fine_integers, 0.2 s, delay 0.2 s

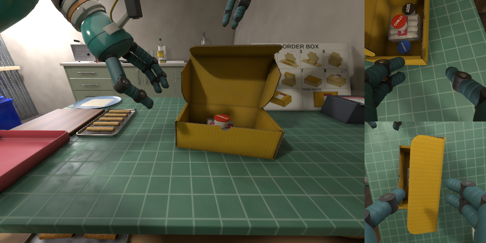R 563 -114 294, 5 25 -97, 100 -9 3, 55, tips 0 -37 145, 12 36 147, -12 36 146. L 480 59 150, 5 -60 -80, -96 21 -21, 55, tips 0 37 146, 12 -35 146, -12 -36 147. Base. Head 0 26. Camera 195 0 219, 90 0 -43, 0 -100 0
56305,-11384,29352,-21918,-20057,-3112,5547,0,-3667,14531,1152,3571,14682,-1151,3609,14640,48009,5935,15030,16216,-21557,7582,5545,0,3700,14568,1151,-3548,14645,-1151,-3561,14659,0,0,0,0,4492

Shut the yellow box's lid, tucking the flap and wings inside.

57781,-10691,29019,-21179,-20682,-2746,5564,0,-3652,14543,1151,3631,14695,-1152,3620,14632,52282,6463,14588,16796,-18157,8003,5569,0,3731,14571,1152,-3500,14640,-1151,-3598,14662,5,1,0,20,4478
